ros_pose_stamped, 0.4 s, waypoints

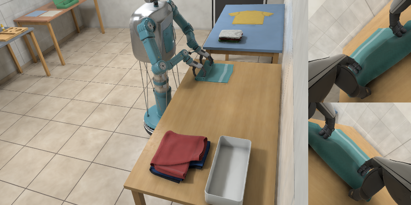R 394 -84 823, 10 0 -100, 100 0 10, 56, tips 15 12 124, 21 82 125, 4 82 125. L 403 102 823, 10 0 -99, -99 -1 -10, 57, tips 15 -10 124, 21 -84 125, 4 -81 125. Base. Camera 933 -1927 1971, -39 71 -58, 91 39 -13
right_pose: {position: {x: 0.3937, y: -0.0839, z: 0.8229}, orientation: {x: 0.705, y: 0.708, z: 0.034, w: 0.036}}
right_gripper: {position: 0.0555}
right_thumb: {thumb_x: 0.0150, thumb_y: 0.0118, thumb_z: 0.1241}
right_index: {index_x: 0.0211, index_y: 0.0823, index_z: 0.1251}
right_middle: {middle_x: 0.0040, middle_y: 0.0823, middle_z: 0.1249}
left_pose: {position: {x: 0.4029, y: 0.1015, z: 0.8227}, orientation: {x: -0.708, y: 0.704, z: -0.036, w: 0.036}}
left_gripper: {position: 0.0571}
left_thumb: {thumb_x: 0.0150, thumb_y: -0.0104, thumb_z: 0.1244}
left_index: {index_x: 0.0213, index_y: -0.0836, index_z: 0.1254}
left_middle: {middle_x: 0.0039, middle_y: -0.0815, middle_z: 0.1249}
base: {forward: 0.0000, left: 0.0000, turn_left: 0.000}

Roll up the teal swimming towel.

right_pose: {position: {x: 0.3985, y: -0.0839, z: 0.8179}, orientation: {x: 0.705, y: 0.707, z: 0.033, w: 0.032}}
right_gripper: {position: 0.0433}
right_thumb: {thumb_x: 0.0151, thumb_y: 0.0184, thumb_z: 0.1241}
right_index: {index_x: 0.0210, index_y: 0.0749, index_z: 0.1250}
right_middle: {middle_x: 0.0038, middle_y: 0.0759, middle_z: 0.1254}
left_pose: {position: {x: 0.4066, y: 0.1026, z: 0.8166}, orientation: {x: -0.708, y: 0.704, z: -0.035, w: 0.035}}
left_gripper: {position: 0.0449}
left_thumb: {thumb_x: 0.0151, thumb_y: -0.0168, thumb_z: 0.1243}
left_index: {index_x: 0.0213, index_y: -0.0763, index_z: 0.1252}
left_middle: {middle_x: 0.0038, middle_y: -0.0750, middle_z: 0.1255}
base: {forward: 0.0000, left: -0.0001, turn_left: 0.000}
